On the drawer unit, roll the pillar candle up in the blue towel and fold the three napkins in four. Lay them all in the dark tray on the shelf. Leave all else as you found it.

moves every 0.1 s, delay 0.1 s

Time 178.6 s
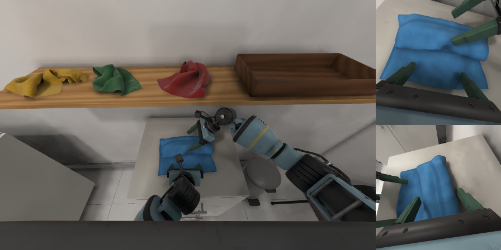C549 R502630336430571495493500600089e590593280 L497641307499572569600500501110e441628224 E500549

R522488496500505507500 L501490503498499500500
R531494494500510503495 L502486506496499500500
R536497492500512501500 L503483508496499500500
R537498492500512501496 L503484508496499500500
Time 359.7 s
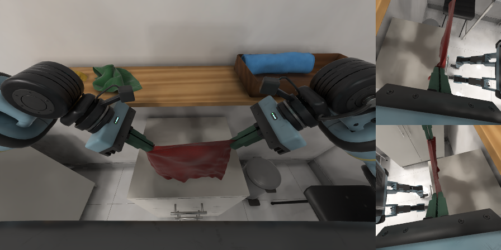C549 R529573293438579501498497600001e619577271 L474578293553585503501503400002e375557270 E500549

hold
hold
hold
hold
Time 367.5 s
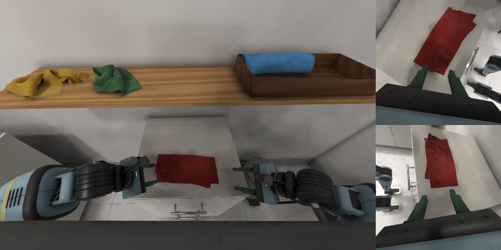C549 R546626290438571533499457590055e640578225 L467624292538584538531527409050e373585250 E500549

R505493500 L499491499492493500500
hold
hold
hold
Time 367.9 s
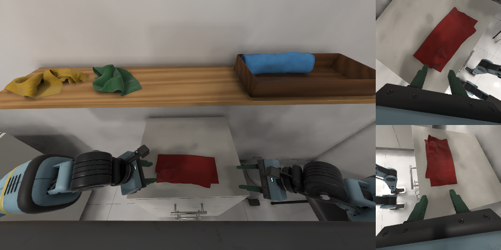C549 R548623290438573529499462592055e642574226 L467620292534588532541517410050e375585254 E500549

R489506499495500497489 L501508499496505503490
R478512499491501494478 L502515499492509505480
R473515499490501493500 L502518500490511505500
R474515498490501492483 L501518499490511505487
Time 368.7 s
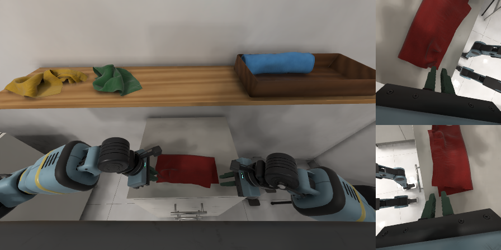C549 R532632289451586513498483599011e623599241 L468631291527596505518500402010e381586261 E500549

R474514498490501493500 L501517499490510505500
R476514498491501493500 L501516499491510505500
R484514498494501495500 L500515500494506503500
R494514499 L500514500498502502500
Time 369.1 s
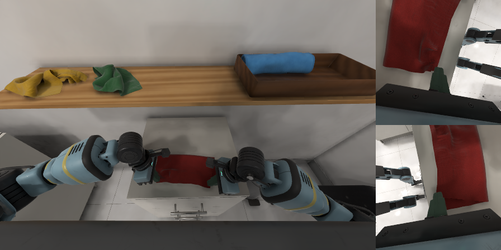C549 R521638288461592501498498600000e607607251 L468638291519597487502486401000e388588266 E500549

R498513500 L500514499
R499512500 L500512499
R499508500 L500508500
L500503501
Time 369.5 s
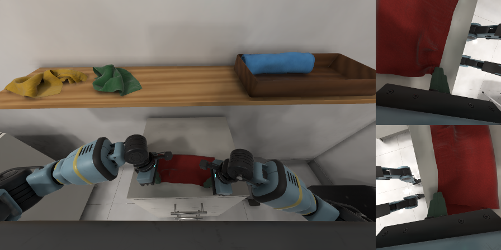C549 R519644287463593499499500600000e605609251 L468644290517597485501484401000e389590266 E500549

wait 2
R500501500
R501502500 L500502501
R505502500
R509502501
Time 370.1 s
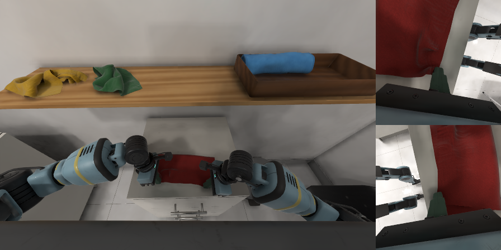C549 R519645287463593500499500600000e605609251 L468645291517597485501484401000e389591266 E500549

R512502501500500500500 L500502500
R513502500
R513502500
R513502500
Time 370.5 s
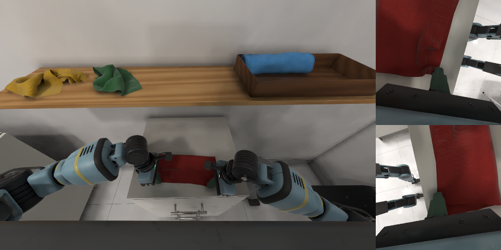C549 R523645288462593500498500600000e609608249 L468645291517597485501485401000e389591266 E500549

R513502501
R512502501
R508502500
hold
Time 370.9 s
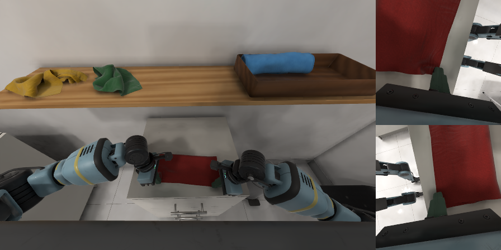C549 R528645288462593500498500600000e613605247 L468645291517597485501485401000e389591266 E500549

hold
hold
hold
R502493500 L500493500
R505483500500500500522 L501485501
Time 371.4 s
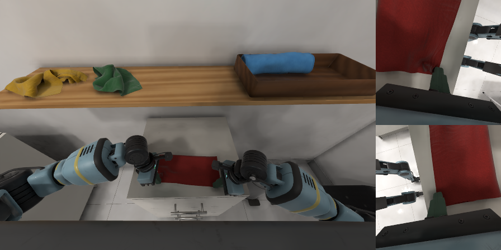C549 R529644288462593500498500600000e614605247 L468644290517597485501484401000e389590266 E500549

R515475502500500500500 L505479505
R526473503500500500540 L509479509
R531472505500500500532 L511479511
R530474504 L510482510
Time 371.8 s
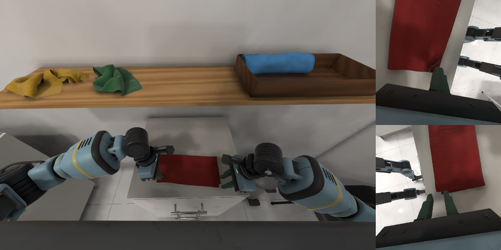C549 R537634289462593500499499600033e619600247 L471636293517597485501485401000e391588269 E500549

R518483503 L506489507
R506494501 L502496503
hold
hold
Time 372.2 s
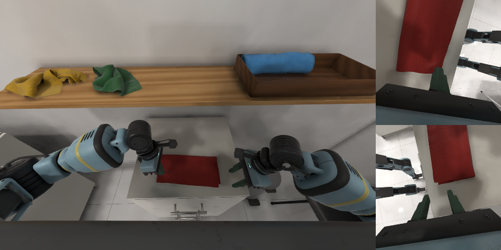C549 R543628290462593500499500600044e625593246 L473632296517597485501484401000e394587273 E500549

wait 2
R505498502500500503500 L509500502501494501510
R510497504500501506500 L518500504501488502500
R514496505500501508500 L522500505502485503500
R513496505500501508503 L521500505502485503504
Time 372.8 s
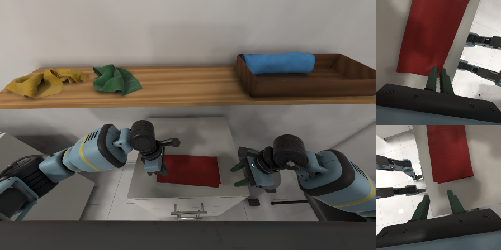C549 R546627291459591500499500600044e628592244 L477632297517598487510486402010e397588274 E500549

R512495506500501508500 L521500505502485503500
R512495505500500508500 L521500506502485503505
R513496505500500508500 L521499505502486503500e521501509
R513496505500501508500 L521499505502486503505
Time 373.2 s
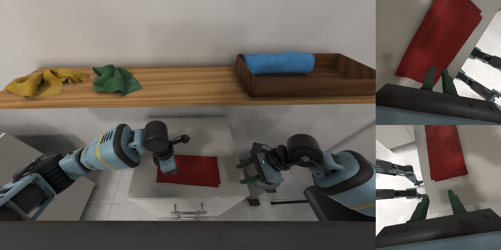C549 R551625293448585500500500600047e633587238 L486632299514599494533490406019e406590278 E500549

R512495505500501507500 L521500505502486503500
R512495505500501507503 L521500505502485503504
R513495506500501508500 L521499505502485503500
R513496505500500508500 L521500505502486503505
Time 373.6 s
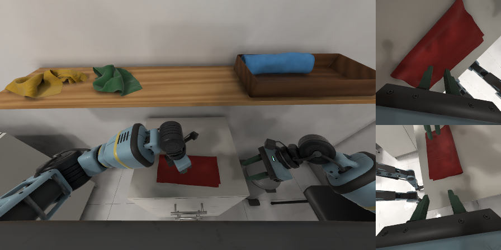C549 R556623295439579501501500600050e637582234 L495632301510599500553494415028e416591282 E500549

R513496505500500508500 L520500505502486503500
R512496505500501507500 L520500505502485502500
R508497504 L520502504502485501500
R504499503500500501500 L519504503501484500500
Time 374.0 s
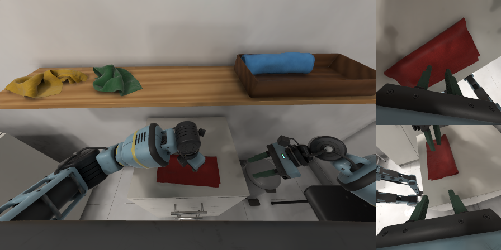C549 R563621298430571502502500600050e639580230 L505632304505600505572499431033e430593284 E500549

R503499503 L518505503500484500500
R503500503 L518505503500484500504
R503500503 L519505502500483500500
R502500503 L519505502501483500500
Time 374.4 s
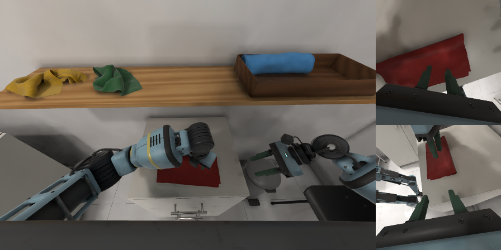C549 R564621299429571501502500600050e639580230 L512633305504600506585500448034e437594283 E500549

R503500503 L519505502501484500500
R503501503 L519505503500484500500
R503500503 L519505503500484500500
R503500502 L518505502501484499503
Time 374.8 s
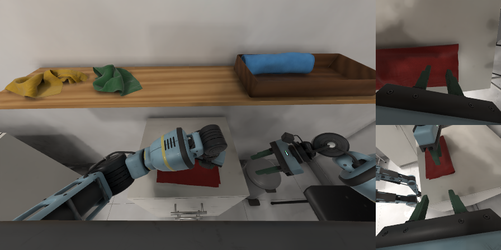C549 R565621300429571501502500600050e638580231 L520636306502600508596501471037e447596281 E500549

R503500503 L518505502501483499500e519499497
R502500503 L517505503500484500500
R501500502 L511503502500491500500
hold
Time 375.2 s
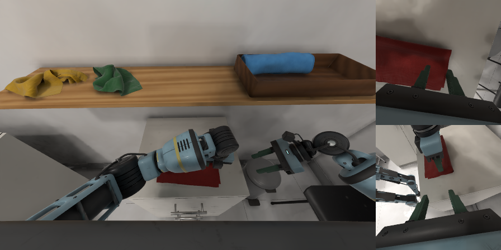C549 R566621302429571501502500600050e638580231 L528638308500600508600500495040e456595280 E500549

hold
L500500500500500500500
L500500500
hold
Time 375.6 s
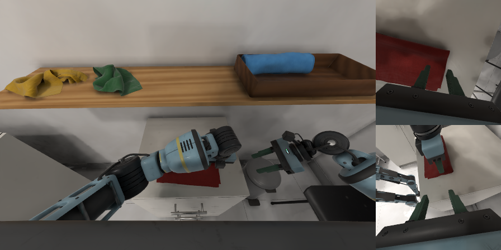C549 R566621302429571501502500600050e638580231 L529638308500600509600500498040e457596280 E500549

hold
L496510500
L493520499
L494518499
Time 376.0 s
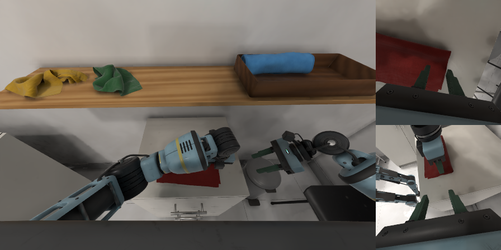C549 R566621302429571501502500600050e638580231 L528641308500600509600501497040e456596279 E500549

L498509500
L500505500
L501504500
L500503500
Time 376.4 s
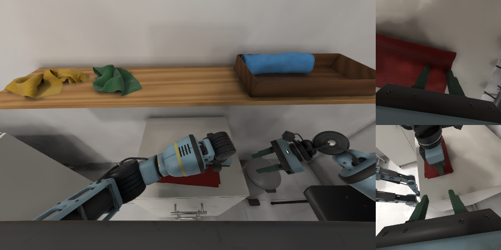C549 R566621302429571501502500600050e638580232 L527645308500600509600500497040e455598278 E500549

hold
hold
L500502500500500500494
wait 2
L500502500500500500497
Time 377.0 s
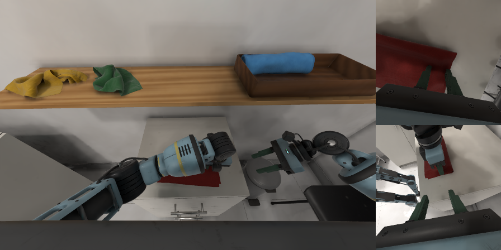C549 R566621302429571501502500600050e638580232 L527645308500600509600500497034e455598278 E500549

hold
hold
L500502500500500500494
hold
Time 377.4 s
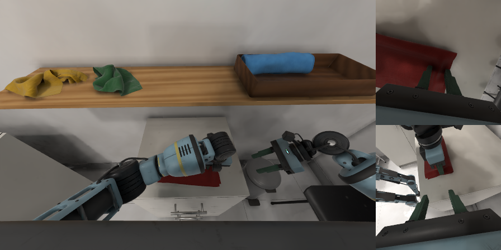C549 R566621302429571501502500600050e638580232 L527645308500600509600500497031e455598278 E500549

hold
hold
L499502500500500500494
hold
hold
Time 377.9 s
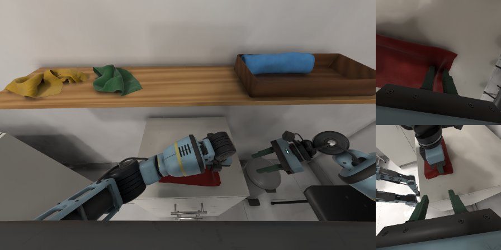C549 R566621302429571501502500600050e638580232 L527645308500600509600500497020e455598278 E500549

hold
L500502500500500501494
hold
L500502500500500500497
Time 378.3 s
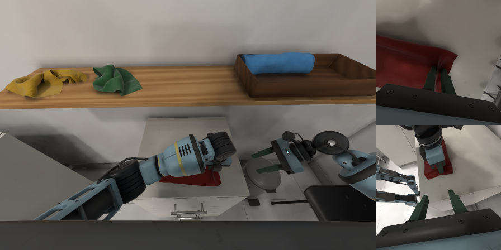C549 R566621302429571501502500600050e638580232 L527645308500600509600500497014e455598278 E500549

hold
hold
hold
L499502500500500500497
L499502500500500500497
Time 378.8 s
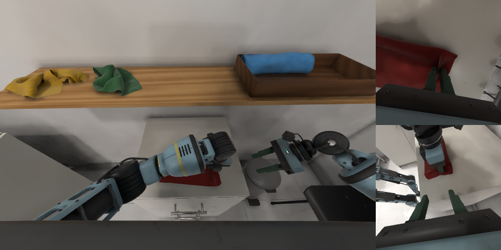C549 R566621302429571501502500600050e638580232 L527645308500600509600500497011e455598278 E500549

hold
hold
L499502500500500501497
hold
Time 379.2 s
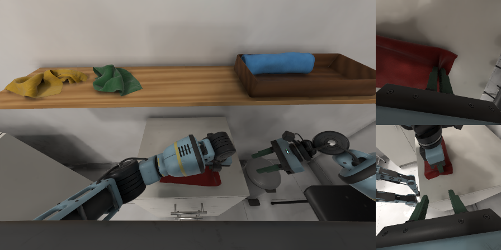C549 R566621302429571501502500600050e638580232 L527645308500600509600500497002e455598278 E500549

hold
hold
L500502499500500500497
hold
hold
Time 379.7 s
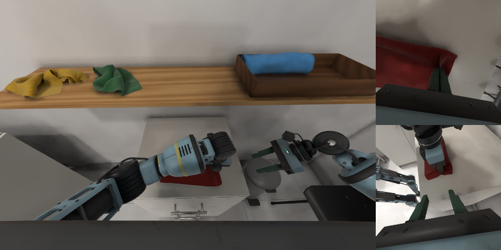C549 R566621302429571501502500600050e638580231 L527645308500600509600500497002e455598278 E500549

L499502500500500500504
L499501500
L497496498500500499500
L495490497500500498500
L494487497500500497500
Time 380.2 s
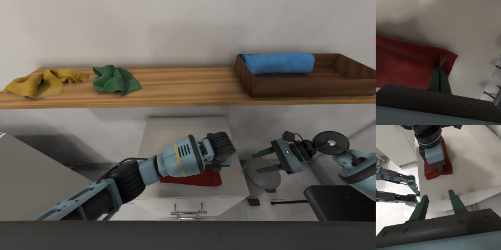C549 R566621302429571501502500600050e638580231 L526644307501600509600499497002e452599278 E500549

L493486497499500497500
L493486497499500497500
L493487497500500497500
L491487498500501496500
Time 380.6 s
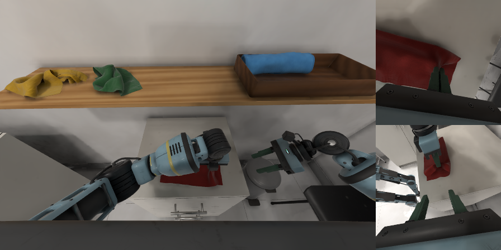C549 R566621302429571501502500600050e638580231 L523638306506599509600494497002e448600278 E500549

L488487500500501494500
L487488501499501494500
L487488501499500494500
L487487501500500494500e479500501
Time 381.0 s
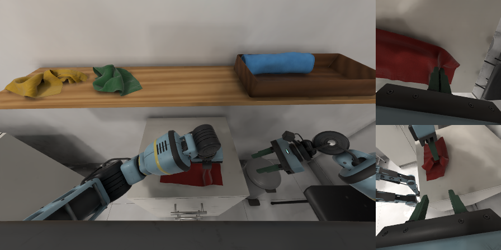C549 R566621302429571501502500600050e638580231 L519633305513599508599487496002e442601278 E500549

L488488500500501494500
L493493500
L498498500
L500500500
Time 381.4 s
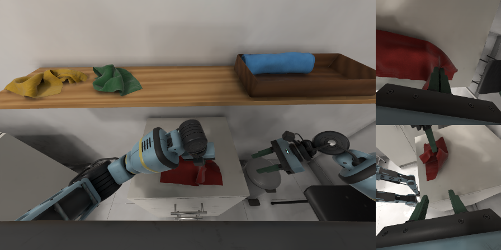C549 R566621302429571501502500600050e638580231 L515628306521597508598479496002e435601278 E500549

hold
hold
hold
hold
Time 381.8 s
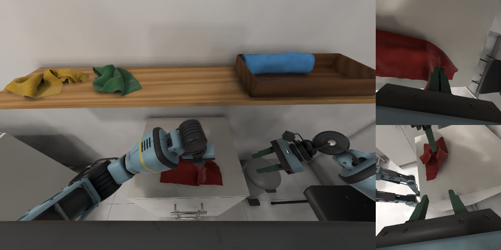C549 R566621302429571501502500600050e638580231 L514628306521598508598480496002e434601278 E500549

hold
hold
hold
hold
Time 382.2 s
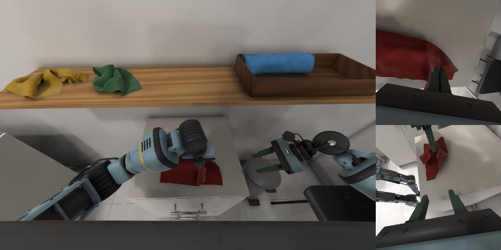C549 R566621302429571501502500600050e638580231 L514628306521598508598480496002e434601278 E500549

hold
hold
hold
L501501500
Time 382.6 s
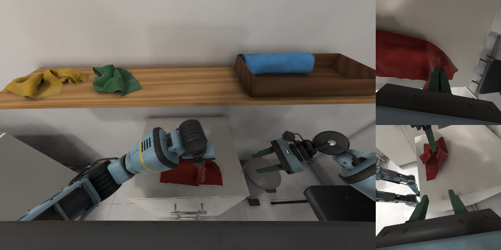C549 R566621302429571501502500600050e638580231 L514628306521598508598480496002e434601278 E500549

L509504499500499502500
L517508499500499505500
L521510499500500507500
L520511499501500507500
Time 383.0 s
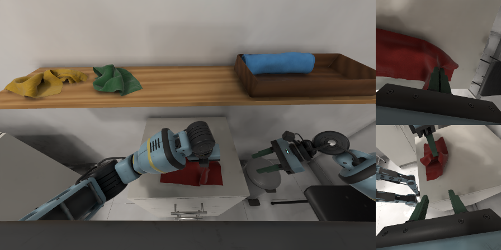C549 R566621302429571501502500600050e638580231 L520631305514599508599486496002e442600279 E500549

L514511499501499505500
L509512499500499504500
L506512500500500503500
L506512499500500503500
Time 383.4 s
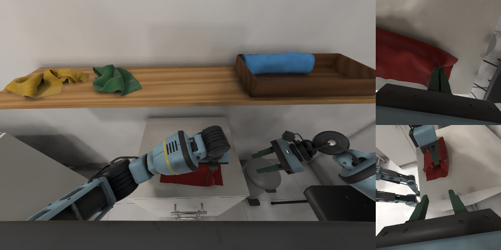C549 R566621302429571501502500600050e638580231 L525636305507599509600493497002e449599279 E500549

L506512499500500503500
L506512500500500503500
L503512502500500503500
L501511504
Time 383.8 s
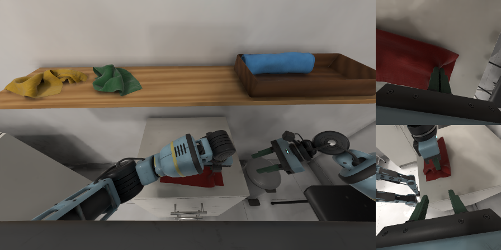C549 R566621302429571501502500600050e638580231 L527641305503600508600498497002e453599278 E500549

L499510506500499502500
L499509506500499502500
L499505504501500502500
L500502501
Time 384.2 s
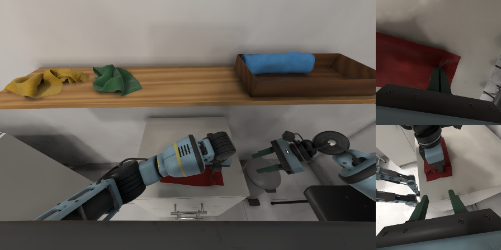C549 R566621302429571501502500600050e638580231 L527645307500600508600500498002e454599277 E500549

L500501500500500500500
hold
L500501500500500500510
L502501500500500500507
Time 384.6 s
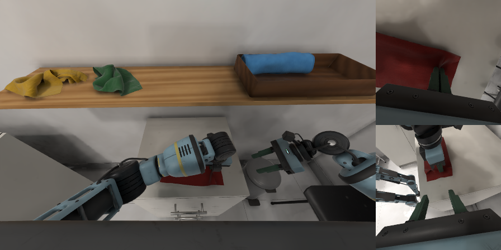C549 R566621302429571501502500600050e638580231 L527645307500600509600500498003e455599278 E500549

L504501500500500500511
L504501500
L504501500500500500509
L504501500
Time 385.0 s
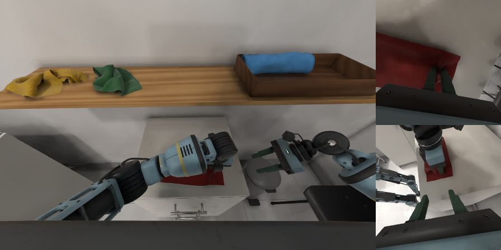C549 R566621302429571501502500600050e638580231 L528645307500600509600500498021e456598277 E500549

L504501500500500500507
L505501500
L505501500500500500508
L504501500
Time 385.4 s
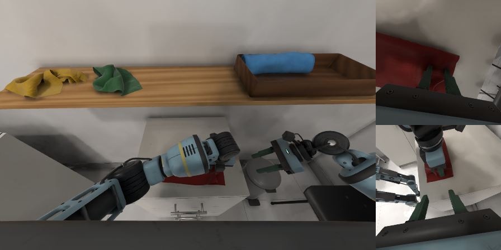C549 R566621302429571501502500600050e638580231 L530645307500600509600500498036e458598277 E500549

L504501500500500500507
L504501500
L504501500
hold
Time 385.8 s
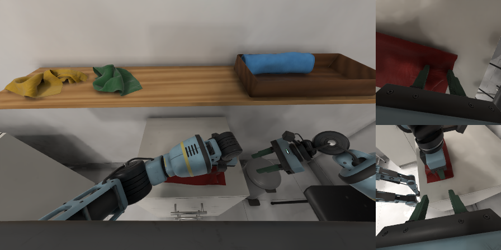C549 R566621302429571501502500600050e638580231 L532645307500600508600500498044e460597277 E500549

L501500500
L500494500
L499487500
L498483501e497493507
